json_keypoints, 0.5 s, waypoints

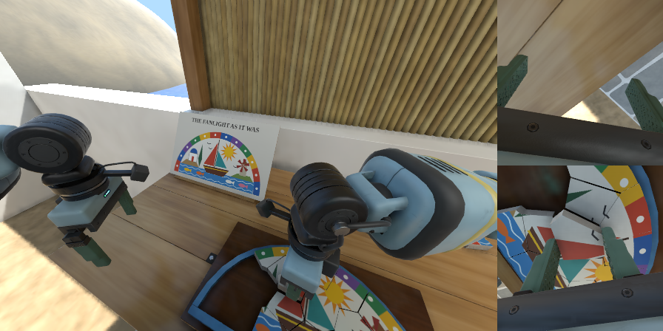R 383 -76 68, 0 0 -100, 91 -41 0, 48. L 427 298 111, 0 0 -100, -97 -22 0, 110. Base. Camera 230 6 422, 83 6 -55, 7 -100 0
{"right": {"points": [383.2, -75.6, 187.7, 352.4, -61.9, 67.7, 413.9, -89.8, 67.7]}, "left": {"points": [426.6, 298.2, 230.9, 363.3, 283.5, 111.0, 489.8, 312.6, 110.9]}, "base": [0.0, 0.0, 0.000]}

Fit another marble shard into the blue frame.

{"right": {"points": [382.3, -75.6, 180.6, 362.6, -67.2, 60.6, 402.1, -84.6, 60.6]}, "left": {"points": [426.6, 298.1, 231.0, 363.2, 283.4, 111.0, 489.8, 312.5, 110.9]}, "base": [0.1, 0.0, 0.000]}
